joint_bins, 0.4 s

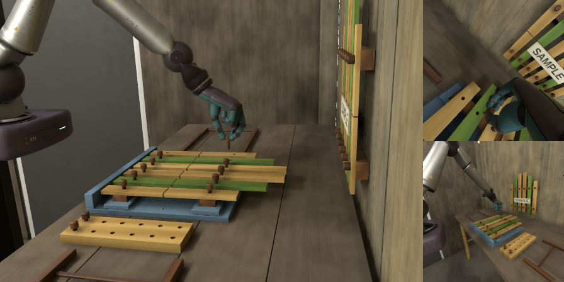R joints -9 37 3 98 -4 9 2, 620 131 112, 0 0 -100, 97 22 0, 7, tips 15 36 124, 24 57 125, 6 59 125, -10 42 56, -22 42 51. Torso joints 650. Base. Camera 837 -834 362, -25 93 -26, 97 25 -5

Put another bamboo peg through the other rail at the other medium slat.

126 133 126 127 128 124 129 0 127 128 128 128 128 128 128 128 128 128 128 128 128 128 128 128 128 128 128
